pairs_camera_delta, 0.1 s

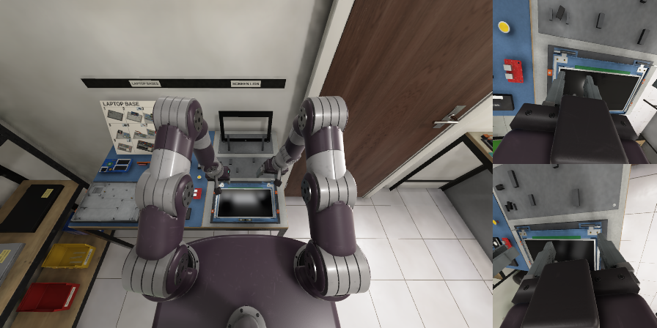R 100 54 871, -28 42 86, 96 11 26, 83. L -108 81 863, 13 40 90, 99 -5 -13, 39. Base. Head 0 55. Camera 850, 0 -57 -82

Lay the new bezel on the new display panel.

R: position x=+5 y=-51 z=+23 rotation rx=+10.0 ry=-4.3 rz=+2.7 | L: position x=-4 y=-44 z=+17 rotation rx=+9.1 ry=-0.5 rz=+0.0 grip=-5 | base forward=+0 left=+0 turn_left=+0.0
